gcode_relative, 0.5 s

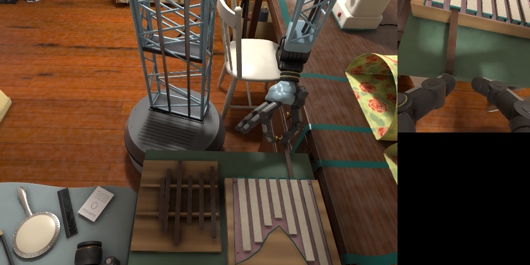R 334 513 42, 75 9 -66, 28 -94 19, 19, tips 0 -23 176, 30 125 157, 0 20 178, -30 125 157. Camera 852 397 706, -56 -16 -81, -30 95 2

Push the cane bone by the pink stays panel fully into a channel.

G91 G1 X71.4 Y21.6 Z1.4 A0.0 B0.0 C0.0 S19.8
